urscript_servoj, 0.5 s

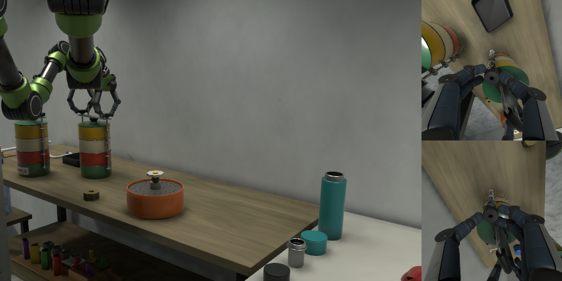R joints -51 52 53 -35 -84 -120, 567 277 1065, -1 0 -100, -98 20 1, 22, tips 0 -23 145, 12 19 147, -12 14 146. L joints 30 25 101 37 -103 131, 567 425 1066, 0 0 -100, 81 -59 0, 24, tips 0 21 146, 12 -18 146, -12 -21 147. Torso joints 705. Base. Camera -538 -1051 1322, 79 58 -21, 60 -80 2
servoj([-0.8867, 0.9008, 0.9163, -0.6075, -1.4738, -2.0998]) # right
rq_move(210) # right
set_thumb([0.000, -0.023, 0.145]) # right
set_index([0.012, 0.019, 0.147]) # right
set_middle([-0.012, 0.014, 0.146]) # right
servoj([0.5173, 0.4312, 1.7644, 0.6441, -1.8051, 2.2798]) # left
rq_move(206) # left
set_thumb([0.000, 0.021, 0.146]) # left
set_index([0.012, -0.018, 0.146]) # left
set_middle([-0.012, -0.021, 0.147]) # left
set_torso([0.705])
set_base([0.000, 0.000, 0.0000])

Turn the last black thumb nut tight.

servoj([-0.8221, 0.7816, 1.1420, -0.1667, -1.2418, -2.8964]) # right
rq_move(246) # right
set_thumb([0.000, -0.020, 0.144]) # right
set_index([0.012, 0.014, 0.145]) # right
set_middle([-0.012, 0.012, 0.145]) # right
servoj([0.4374, 0.3511, 1.8885, 0.1861, -1.5587, 2.9221]) # left
rq_move(215) # left
set_index([0.012, -0.014, 0.146]) # left
set_middle([-0.012, -0.015, 0.147]) # left
set_base([0.000, 0.000, -0.0001])
